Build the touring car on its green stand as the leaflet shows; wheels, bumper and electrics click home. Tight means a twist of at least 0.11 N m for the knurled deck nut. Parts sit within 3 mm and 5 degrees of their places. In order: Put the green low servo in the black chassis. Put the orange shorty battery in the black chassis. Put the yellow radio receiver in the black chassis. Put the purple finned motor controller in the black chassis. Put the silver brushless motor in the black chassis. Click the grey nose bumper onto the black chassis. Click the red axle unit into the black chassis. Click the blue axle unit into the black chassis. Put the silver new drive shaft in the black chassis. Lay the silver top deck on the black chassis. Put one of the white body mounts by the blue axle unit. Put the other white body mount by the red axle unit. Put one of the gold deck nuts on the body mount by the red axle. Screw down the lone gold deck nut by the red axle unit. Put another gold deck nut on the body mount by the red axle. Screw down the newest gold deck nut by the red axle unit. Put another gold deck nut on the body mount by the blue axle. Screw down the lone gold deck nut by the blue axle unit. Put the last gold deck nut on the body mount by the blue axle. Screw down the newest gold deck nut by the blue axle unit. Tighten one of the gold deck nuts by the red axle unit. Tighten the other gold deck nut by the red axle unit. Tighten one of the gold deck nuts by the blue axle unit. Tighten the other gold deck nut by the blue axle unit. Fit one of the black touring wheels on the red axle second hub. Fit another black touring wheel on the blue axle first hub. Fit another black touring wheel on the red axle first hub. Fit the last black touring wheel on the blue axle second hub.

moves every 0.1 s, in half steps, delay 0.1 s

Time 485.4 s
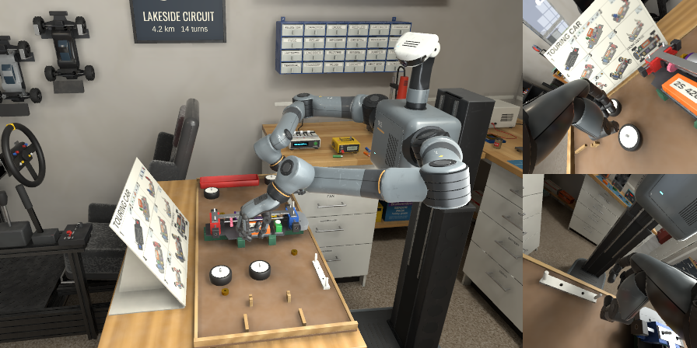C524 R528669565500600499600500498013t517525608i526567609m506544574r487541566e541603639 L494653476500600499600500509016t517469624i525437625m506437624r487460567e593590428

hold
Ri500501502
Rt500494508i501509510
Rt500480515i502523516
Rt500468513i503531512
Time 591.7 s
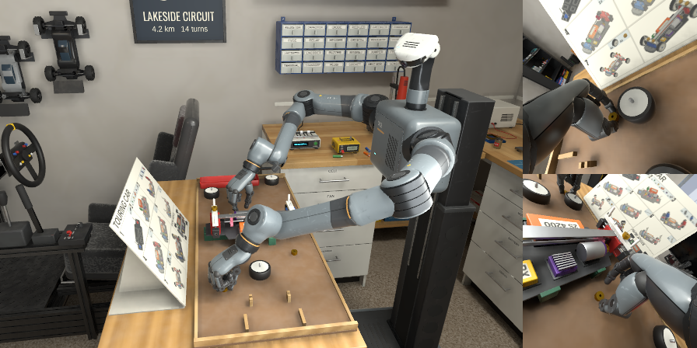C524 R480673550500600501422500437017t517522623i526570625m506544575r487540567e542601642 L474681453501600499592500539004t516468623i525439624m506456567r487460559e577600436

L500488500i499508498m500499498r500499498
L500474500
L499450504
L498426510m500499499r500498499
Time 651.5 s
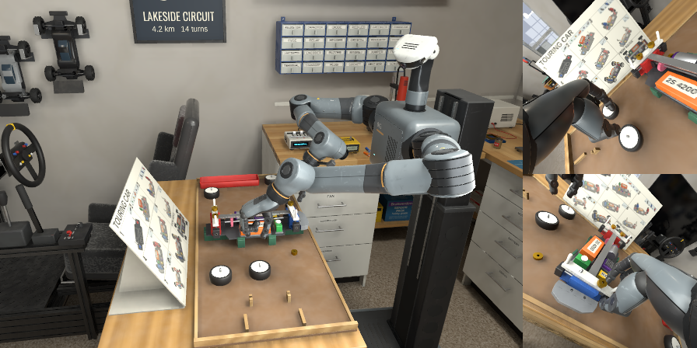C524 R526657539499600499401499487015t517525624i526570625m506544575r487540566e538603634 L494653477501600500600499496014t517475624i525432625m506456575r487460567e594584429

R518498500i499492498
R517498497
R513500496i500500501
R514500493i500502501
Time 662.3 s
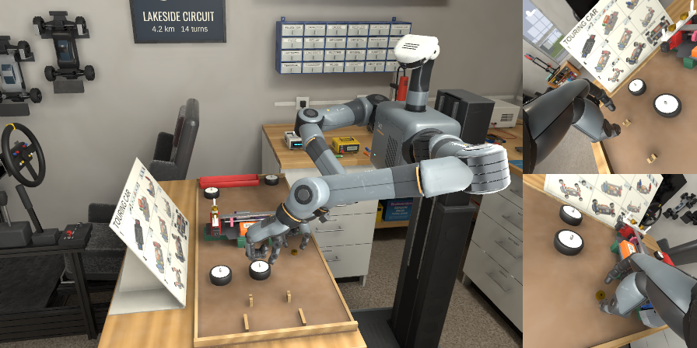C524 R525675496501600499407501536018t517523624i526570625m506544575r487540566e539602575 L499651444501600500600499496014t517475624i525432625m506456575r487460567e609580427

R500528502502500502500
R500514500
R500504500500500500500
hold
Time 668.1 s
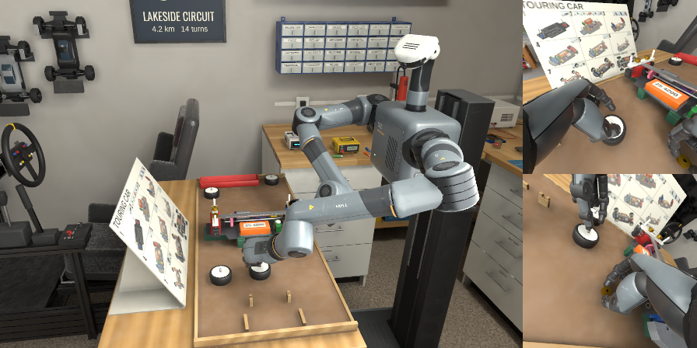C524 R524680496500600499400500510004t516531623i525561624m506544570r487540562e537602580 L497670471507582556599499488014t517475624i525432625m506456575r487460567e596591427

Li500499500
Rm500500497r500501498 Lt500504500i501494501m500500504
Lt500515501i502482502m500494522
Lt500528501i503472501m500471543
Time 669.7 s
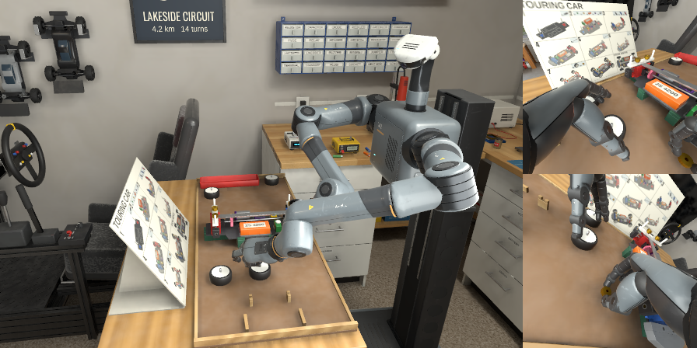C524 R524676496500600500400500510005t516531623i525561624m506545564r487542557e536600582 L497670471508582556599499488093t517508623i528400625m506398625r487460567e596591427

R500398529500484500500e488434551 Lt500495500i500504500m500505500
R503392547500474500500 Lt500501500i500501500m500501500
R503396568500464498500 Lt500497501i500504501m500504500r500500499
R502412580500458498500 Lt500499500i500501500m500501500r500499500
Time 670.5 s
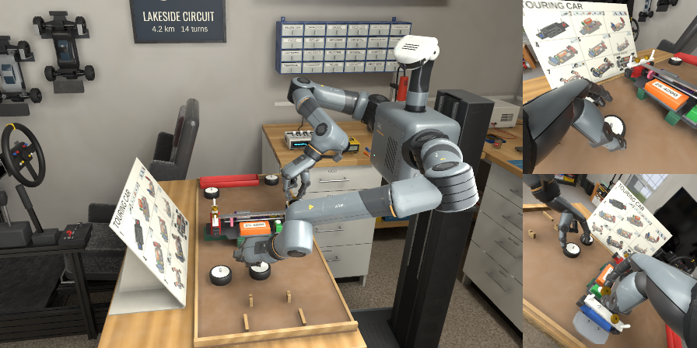C524 R525644518499600499405499469005t516532623i525561624m506545564r486543556e535582617 L497670472508582556599499488074t517497624i528408625m506406625r487460566e596591427

R500552510500492498500e499524516 Li500498500
R499538504 Lt500502499m500499500
R500518500
R502506500
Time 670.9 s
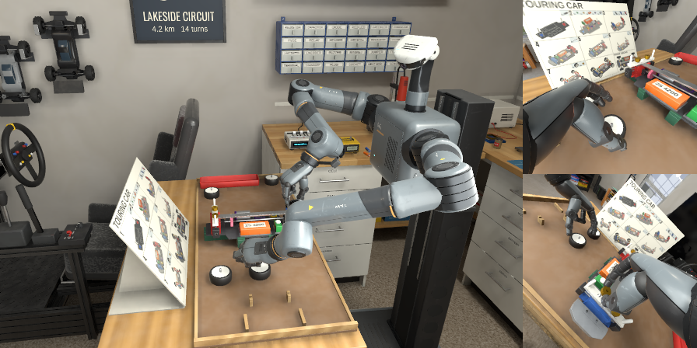C524 R525653522500600500408500462005t516532623i525561624m506545564r486543556e535586622 L497670471508582556599499488078t517500624i528406625m506406625r487460566e596591427

hold
hold
hold
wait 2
R500504500501502504500
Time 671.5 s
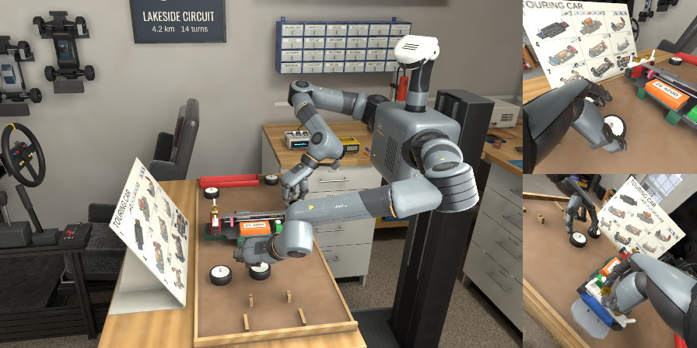C524 R525654522500600500408500462005t516532623i525561624m506545564r486543556e535587621 L497670471508582556599499488078t517501623i528406625m506406625r487460566e596591427

R500508500505502507500
R500510500
R500510498t504509498
R500512500
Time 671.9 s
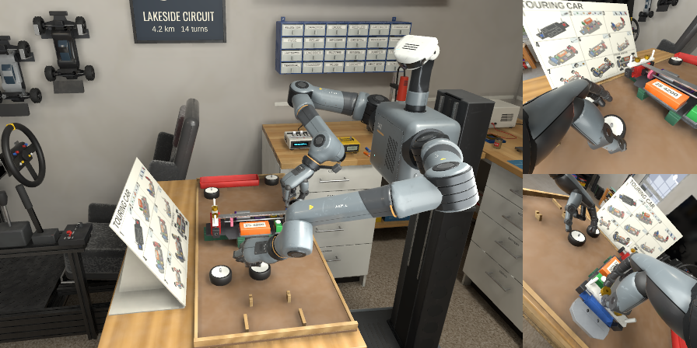C524 R525656522497600502407498463005t516532623i525561624m506545564r486543556e535587620 L497670471508582556599499488078t517501623i528406625m506406625r487460566e596591427

R500512502
hold
R500504500
R500504498
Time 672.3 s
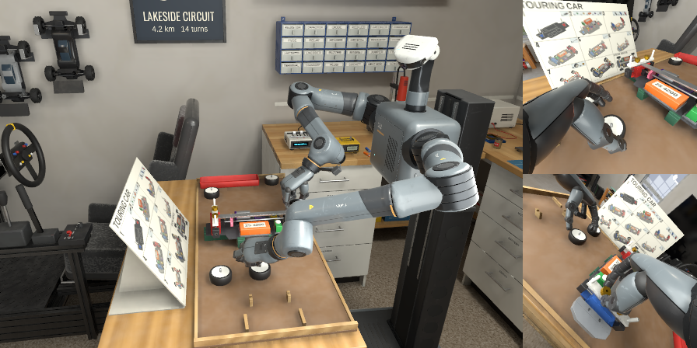C524 R525657522497600501407497463005t517531623i525560624m506545564r486543556e534588619 L497670472508582556599499488078t517501623i528406625m506406625r487460566e596591427

R500500500
hold
hold
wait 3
R500502500500514500500
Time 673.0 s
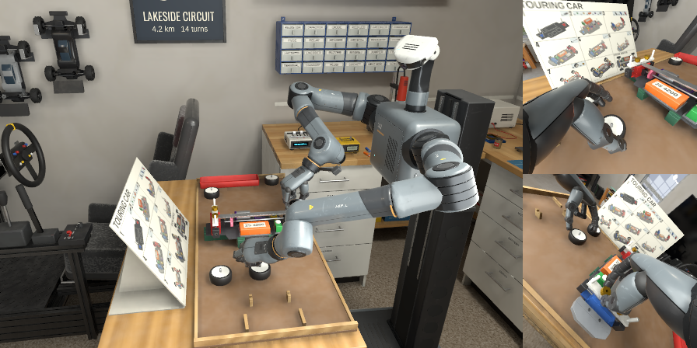C524 R525657522497600501407498463005t517531623i525560624m506545564r486543556e534588619 L497670472508582556599499488078t517501623i528406625m506406625r487460566e596591427

R500502500500530500500
R500502498500536500500
R500502498500536500500
R500502500500534500500
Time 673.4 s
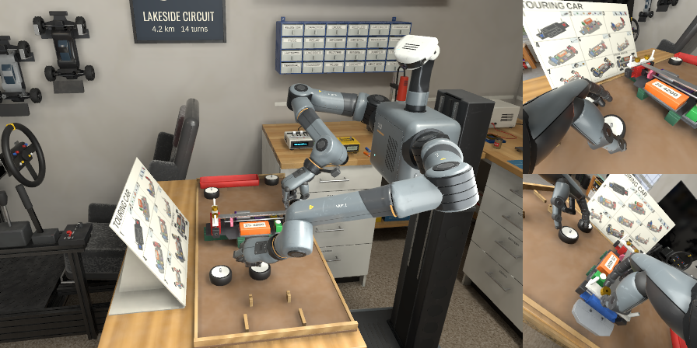C524 R525657522497600502402498479005t517531623i525560624m506545564r486543556e534590615 L497670472508582556599499488078t517501623i528406625m506406625r487460566e596591427

R500502500502534500500
R500502498502536500500e498502461
R500502498500534500500t502507498i500494498
R500500500500520500500t501502499i500498499
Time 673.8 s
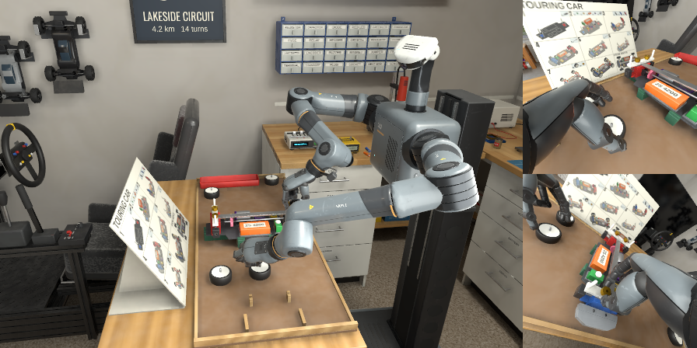C524 R525657522498600502400498505005t517531623i525560624m506545564r486543556e533591608 L497670472507582556599499488078t517501623i528406625m506406625r487460566e596591427

Rt500499500i500501500
Ri500501500
Rt501498500i500502500
Rt501498500i500503500
Rt501496500i501504500
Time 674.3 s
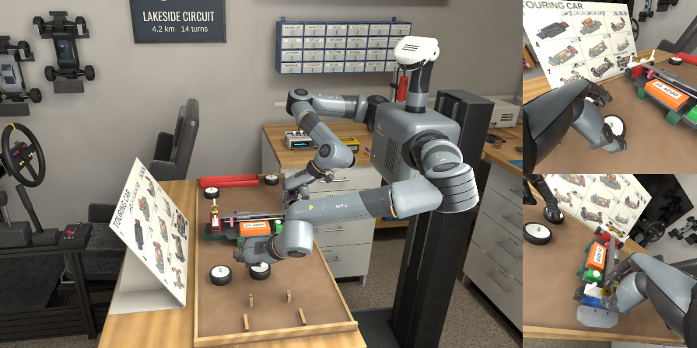C524 R525657522498600503401498514008t516529623i525562624m506545564r486543556e533591606 L497670471508582556599499488078t517501623i528406625m506406625r487460566e596591427

Rt500497500m500500502r500499502
R500500500i500503500m500499505r500499505
Rt500499500i500502501m500498507r500497507
Ri500502501m500499507r500498507
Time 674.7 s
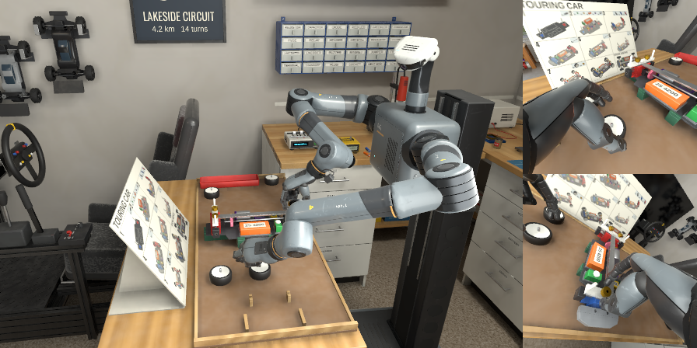C524 R525657522498600503401498514013t517525623i525566624m506545566r487542558e533591606 L497670471508582556599499488078t517501623i528406625m506406625r487460566e596591427

Rm500500506r500499505
Ri500501500r500500503
Rr500500502
Rm500500501
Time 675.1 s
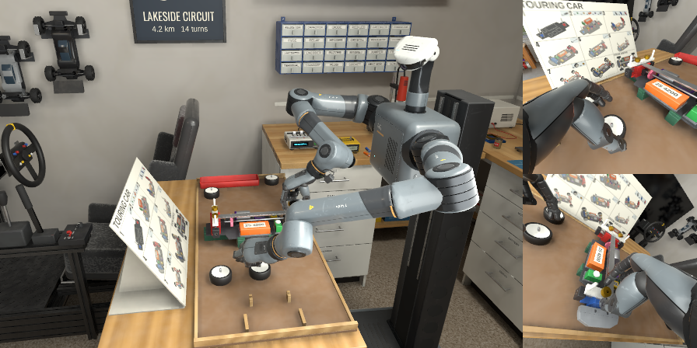C524 R525658522498600503401498514014t517525623i525568625m506544574r487540566e533591606 L497670471508582556599499488078t517501623i528406625m506406625r487460566e596591427

Rm500500501
R506500501498502500500
R509498504
R511498506496500499500
R511498506496500499500
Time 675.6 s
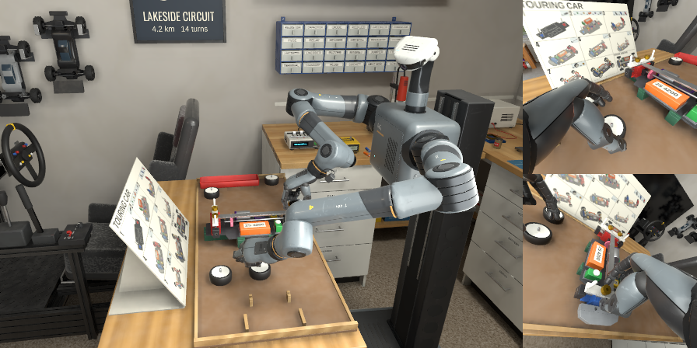C524 R526657522499600501401498515014t517525623i525568625m506544575r487540566e533592606 L497670471508582556599499488078t517501623i528406625m506406625r487460566e596591427

R509498506496500497500
R507498507
R506500509
R508500510i500497500
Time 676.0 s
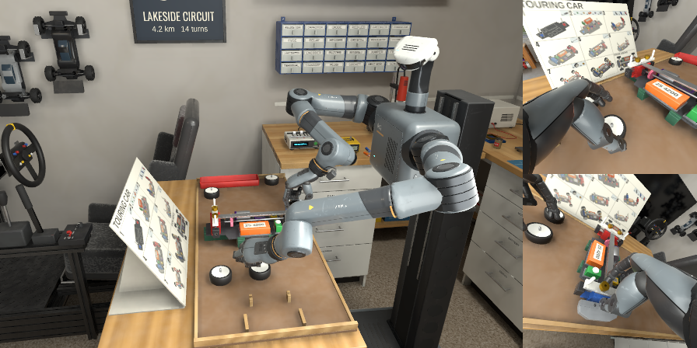C524 R528657524500600499401500515016t517525623i526571625m506544575r487540566e533592609 L497670471508582556599499488078t517501623i528406625m506406625r487460566e596591427

R510500510
R513500507i500495499
R511500504
R512500500i500495499
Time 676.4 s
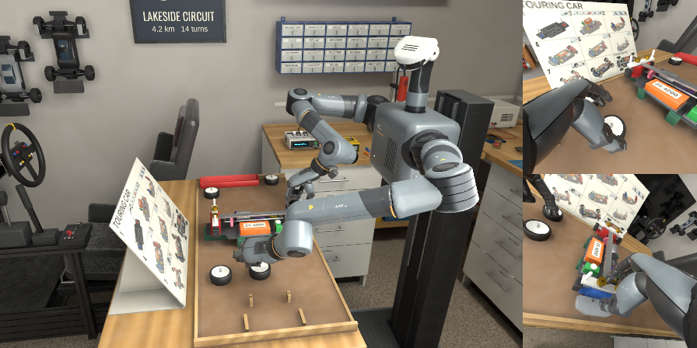C524 R529657526500600499401500515016t517525623i526571625m506544575r487540566e533592610 L497670472508582556599499488078t517501623i528406625m506406625r487460566e596591427

R515500499i500494499
R515500497
R516500493
R514498491i500495499
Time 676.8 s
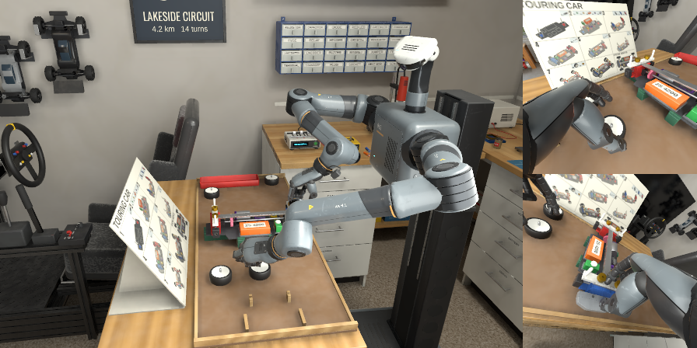C524 R532657526500600499401500515014t517525623i525568625m506544575r487540566e533592610 L497670472508582556599499488078t517501623i528406625m506406625r487460566e596591427

R510498490
R507500487
R503500486i500501500
R501500486
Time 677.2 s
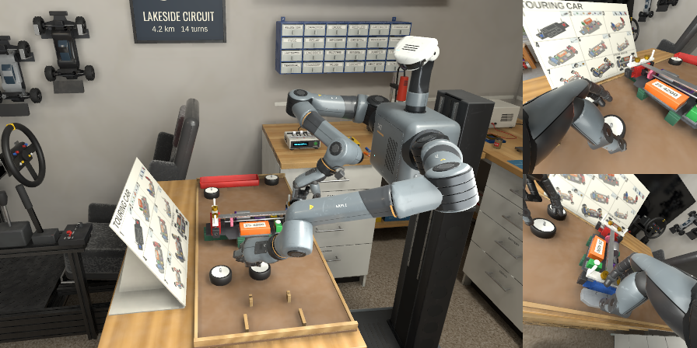C524 R534657524500600499401500515012t517525623i525563624m506544575r487540566e533593608 L497670472508582556599499488078t517501623i528406625m506406625r487460566e596591427

R499500485i500504501
R496502487i501505501
R494502489i501506501
R492502488i501507501
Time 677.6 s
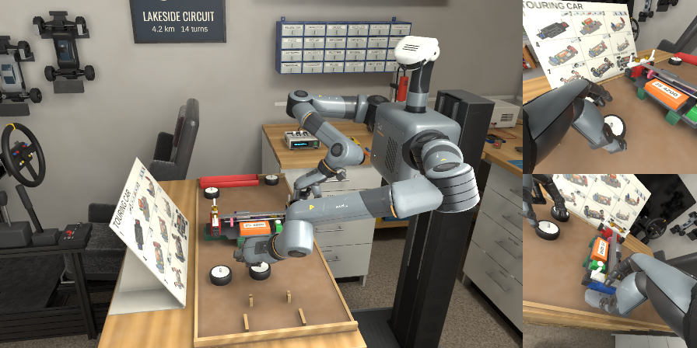C524 R534657522500600499401500515012t517525623i525563624m506544575r487540566e533593605 L498670471507582556599499488078t517501623i528406625m506406625r487460566e596591427

R490500490i501508502
R487500493i501508502
R485500495i501509502
R484502497
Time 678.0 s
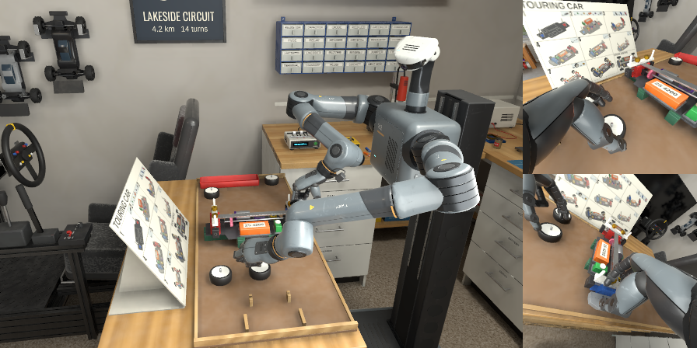C524 R533657519500600499401500514013t517525623i525565624m506544575r487540566e533593603 L498670471507582556599499488078t517501623i528406625m506406625r487460566e596591427

R482502498i501509501
R483502503
R485500505
R488500508i500502500e501490504
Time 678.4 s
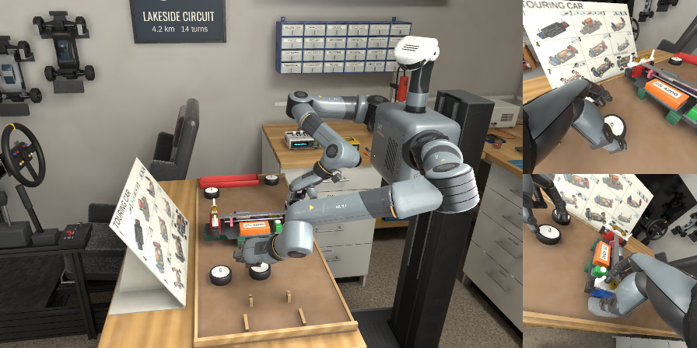C524 R530657519500600499401500514017t517525623i526573625m506544575r487540566e532593603 L497670471508582556599499488078t517501623i528406625m506406625r487460566e596591427

R490500508i500498500e501490506
R492498509i500495499e500496510
R494500509i500494499
R496500511i500494499
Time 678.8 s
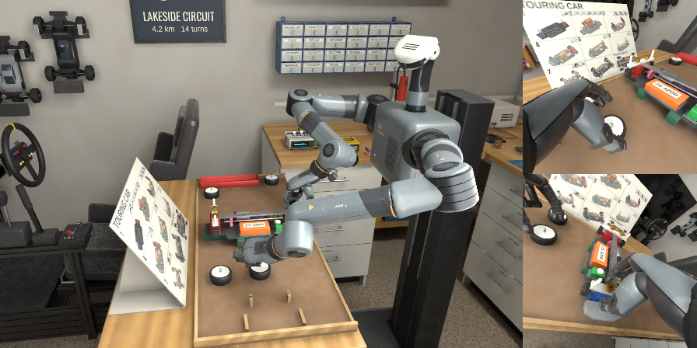C524 R528657521500600499401500515016t517525623i526572625m506544575r487540566e533592606 L497670471508582556599499488078t517501623i528406625m506406625r487460566e596591427

R498500512i500494499
R502500513
R504500513i500495500
R506500511
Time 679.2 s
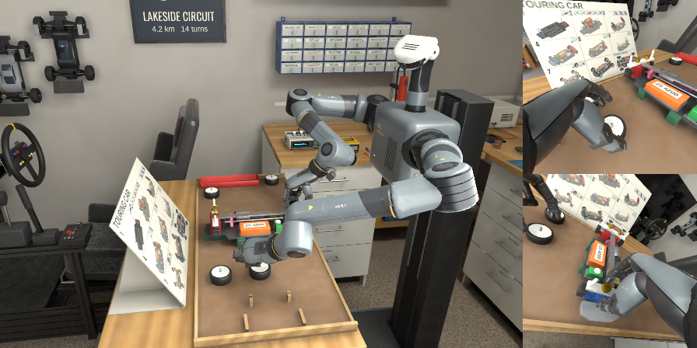C524 R527657523500600499401500515015t517525623i526570625m506544575r487540566e533592608 L497670471508582556599499488078t517501623i528406625m506406625r487460566e596591427

R508500510i500495499
R510500510i499494499
R513500509
R515500505i499493499
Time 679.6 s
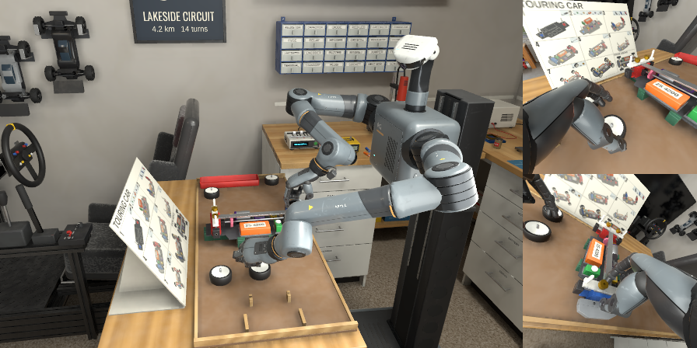C524 R528657525500600499401500515015t517525623i526570625m506544575r487540566e533592610 L497670471508582556599499488078t517501623i528406625m506406625r487460566e596591427

R516500501
R516500499i499492498
R517498495i499491498
R516498493
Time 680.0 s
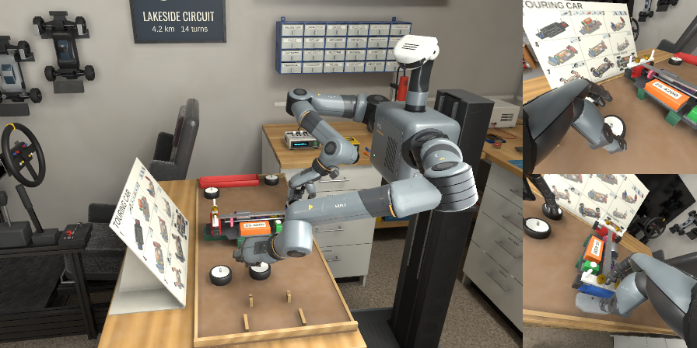C524 R531657526500600499401500515014t517525623i525567625m506544575r487540566e533592610 L497670472508582556599499488078t517501623i528406625m506406625r487460566e596591427

R514498491
R513498488i500498499
R509498487i500501500
R505500487
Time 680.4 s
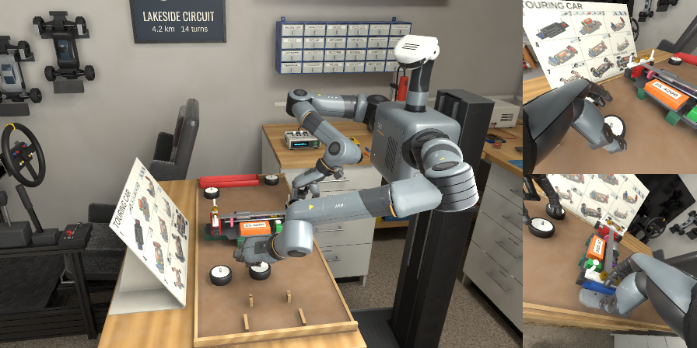C524 R534657525500600499401500515011t517525623i525562623m506544575r487540566e533593608 L497670472508582556599499488078t517501623i528406625m506406625r487460566e596591427

R503500486i500504501
R501500486i501506501
R498500487i501507501
R496500487i501508502
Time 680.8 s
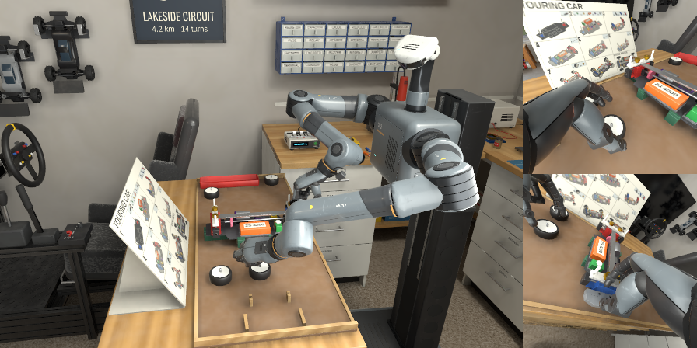C524 R534657523500600499401500515011t517525623i525562623m506544575r487540566e533593606 L497670472507582556599499488078t517501623i528406625m506406625r487460566e596591427

R493502486i501508502
R490502490i501508502
R487502491i501508501
R485502493i501509501
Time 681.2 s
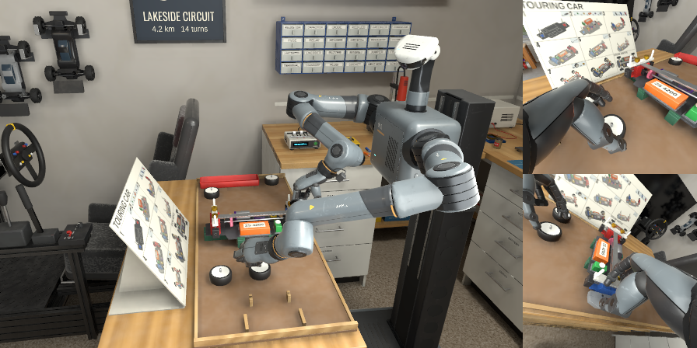C524 R534657520500600499401500514013t517525623i525565624m506544575r487540566e532593604 L498670471507582556599499488078t517501623i528406625m506406625r487460566e596591427

R485502495
R486502499i501508502
R485500501
R487500504
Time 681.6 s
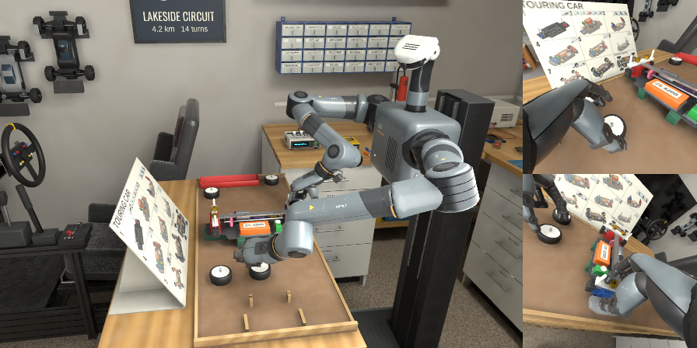C524 R531657519500600499401500514016t517525623i526572626m506544575r487540566e532593603 L497670471508582556599499488078t517501623i528406625m506406625r487460566e596591427

R489500506i500501500
R492500509i500499499e500492508
R492500509i500495499
R494500509i500495499
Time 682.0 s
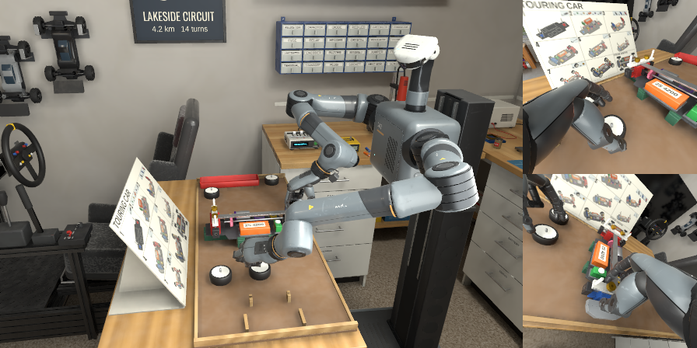C524 R528657520500600499401500515017t517525623i526573625m506544575r487540566e533592605 L497670471508582556599499488078t517501623i528406625m506406625r487460566e596591427

R494500509i500494499
R498500512
R499500514i500495499
R502498513
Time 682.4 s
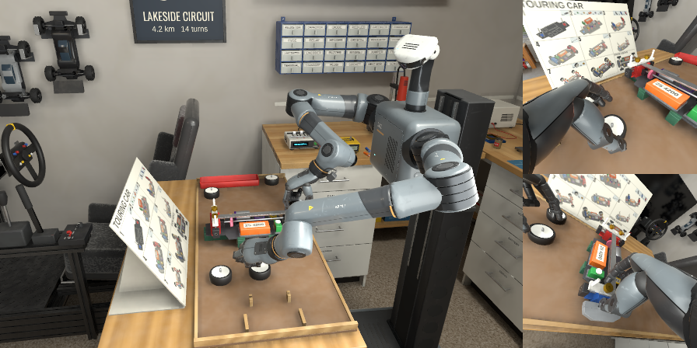C524 R527657522500600499401500514015t517525623i526570625m506544575r487540566e533592607 L497670471508582556599499488078t517501623i528406625m506406625r487460566e596591427

hold
Ri500495499
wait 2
Ri500495499
Ri500494499
R504500503
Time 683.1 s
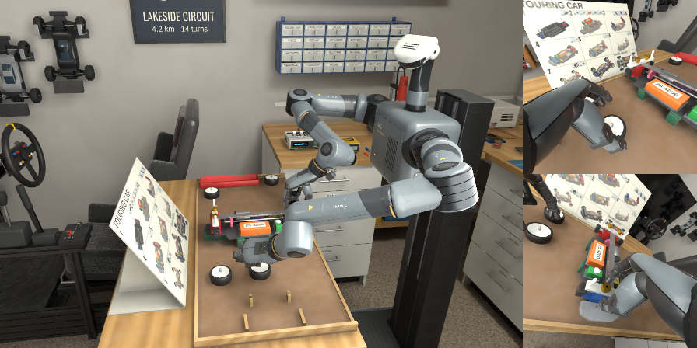C524 R527657523500600499401500515015t517525623i526569625m506544575r487540566e533592608 L497670471508582556599499488078t517501623i528406625m506406625r487460566e596591427

R507500506
R508498510
R510498510
R513500509i499493499
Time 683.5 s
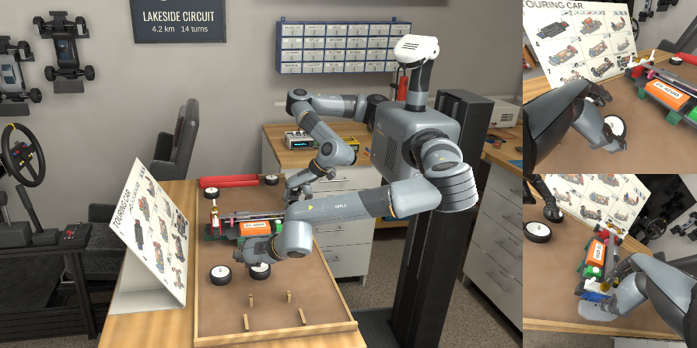C524 R527657524500600499401500515015t517525623i526569625m506544575r487540566e533592609 L497670471508582556599499488078t517501623i528406625m506406625r487460566e596591427

R515500505
R516498501
R516500499
R517500495
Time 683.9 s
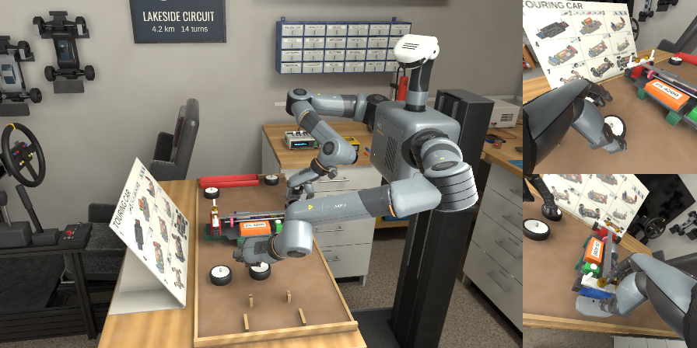C524 R529657526500600499401500515015t517525623i526570626m506544575r487540566e533592610 L497670472508582556599499488078t517501623i528406625m506406625r487460566e596591427

R518498493
R516498491
R512498490i500499499
R510500490i500501500
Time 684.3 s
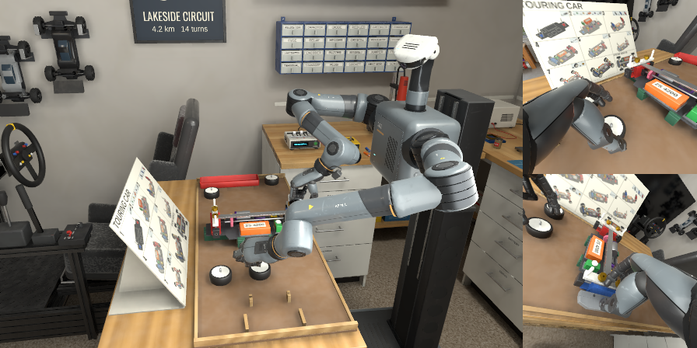C524 R532657526500600499401500515012t517525623i525564625m506544575r487540566e533593609 L497670472508582556599499488078t517501623i528406625m506406625r487460566e596591427

R509500487i500502500
R505500487i500503501
R503500486i500504501
R499500485i501505501
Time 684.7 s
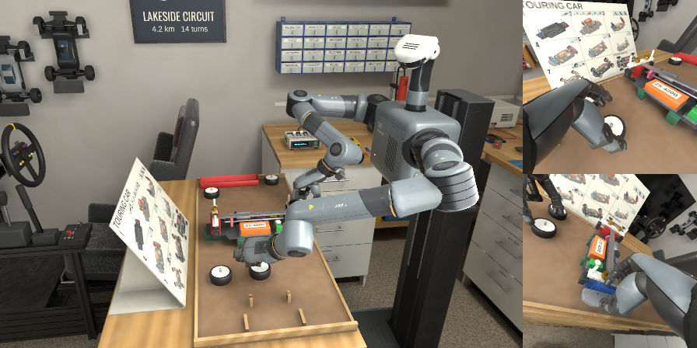C524 R534657524500600499401500515012t517525623i525563624m506544575r487540566e533593607 L497670472508582556599499488078t517501623i528406625m506406625r487460566e596591427

R497500485i501506501
R495500487i501507501
R492500490
R487502491i501508501
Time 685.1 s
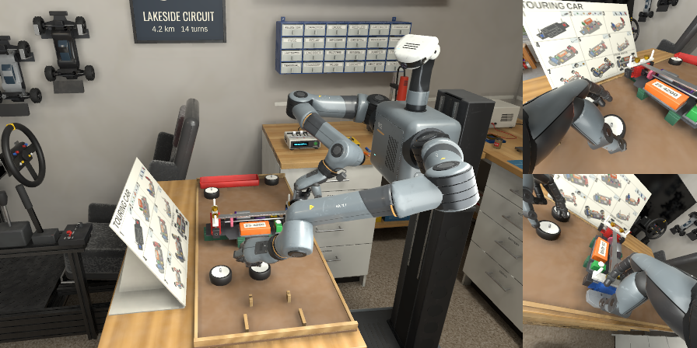C524 R534657521500600499401500515012t517525623i525564624m506544575r487540566e532593604 L498670471507582556599499488078t517501623i528406625m506406625r487460566e596591427

R487502493
R487502495i501508501e501494496
R484502497i501509501
R484502499i501508501
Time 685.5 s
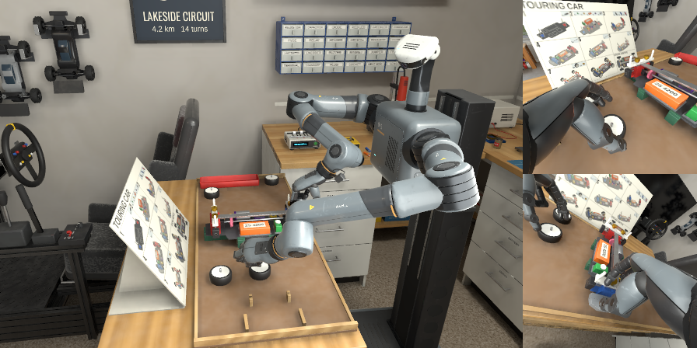C524 R533657519500600499401500514013t517525623i525566624m506544575r487540566e532593603 L498670471507582556599499488078t517501623i528406625m506406625r487460566e596591427

R485500503i501506501
R489500506
R491500506i500498500
R492500509i500495500
